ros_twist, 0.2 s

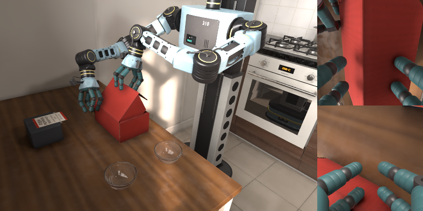R 617 -113 89, 19 50 -84, 38 -83 -41, 18, tips 18 -17 131, 19 17 131, -19 17 131, -19 -15 130. L 481 -50 187, 33 2 -94, -94 -4 -33, 58, tips 19 37 131, 19 -37 131, -19 -36 131, -19 36 131. Base. Camera 949 719 588, -57 -67 -48, -78 62 6

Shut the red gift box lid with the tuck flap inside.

right_twist: {linear: {x: 0.000, y: 0.000, z: -0.002}, angular: {x: 0.00, y: 0.00, z: 0.00}}
right_gripper: {position: 0.018}
right_thumb: {thumb_x: 0.000, thumb_y: 0.000, thumb_z: 0.000}
right_index: {index_x: 0.000, index_y: 0.000, index_z: 0.000}
right_middle: {middle_x: 0.000, middle_y: 0.000, middle_z: 0.000}
right_ring: {ring_x: 0.000, ring_y: 0.000, ring_z: 0.000}
left_twist: {linear: {x: 0.002, y: 0.001, z: -0.087}, angular: {x: 0.01, y: -0.25, z: 0.01}}
left_gripper: {position: 0.058}
left_thumb: {thumb_x: 0.000, thumb_y: 0.000, thumb_z: 0.000}
left_index: {index_x: 0.000, index_y: 0.000, index_z: 0.000}
left_middle: {middle_x: 0.000, middle_y: 0.000, middle_z: 0.000}
left_ring: {ring_x: 0.000, ring_y: 0.000, ring_z: 0.000}
cmd_vel: {linear: {x: 0.000, y: 0.000}, angular: {z: 0.00}}
